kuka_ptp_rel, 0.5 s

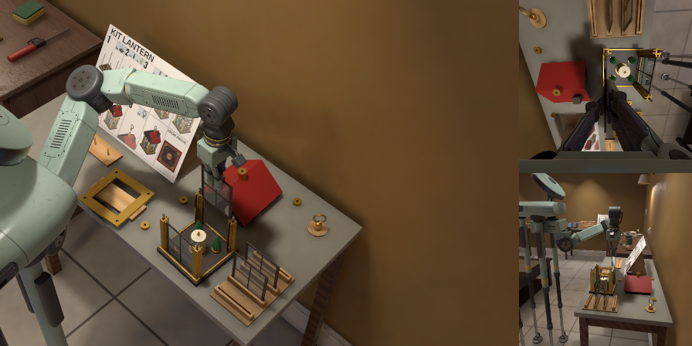R joints -24 109 67 105 65 104 13, 587 -242 250, 0 -3 -100, -98 20 -1, 2. Torso joints 618. Base. Camera -303 -812 1504, 59 30 -75, 54 -84 8

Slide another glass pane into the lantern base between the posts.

PTP_REL {A1 1.24, A2 -1.05, A3 3.68, A4 2.08, A5 2.30, A6 -1.54, A7 -1.43}
GRIP(0.0)
